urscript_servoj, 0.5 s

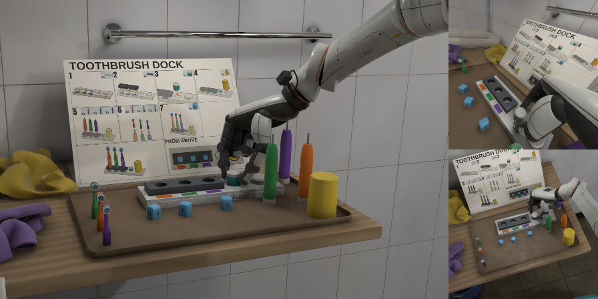R joints 16 11 103 33 54 -63, 653 -6 850, -4 34 -94, 98 20 3, 17, tips 22 40 176, 21 91 178, 9 64 89, -14 60 80, -31 59 72. Torso joints 287. Camera -197 671 1190, 77 -58 -26, -60 -80 3
servoj([0.2828, 0.1929, 1.7998, 0.5682, 0.9469, -1.1080])
rq_move(224)
set_thumb([0.022, 0.040, 0.176])
set_index([0.021, 0.091, 0.178])
set_middle([0.009, 0.064, 0.089])
set_ring([-0.014, 0.060, 0.080])
set_little([-0.031, 0.059, 0.072])
set_torso([0.287])

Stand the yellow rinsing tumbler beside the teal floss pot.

servoj([0.2826, 0.1930, 1.8003, 0.5693, 0.9463, -1.1083])
rq_move(176)
set_thumb([0.022, 0.023, 0.176])
set_index([0.021, 0.110, 0.178])
set_middle([0.008, 0.061, 0.101])
set_ring([-0.014, 0.057, 0.089])
set_little([-0.030, 0.056, 0.081])
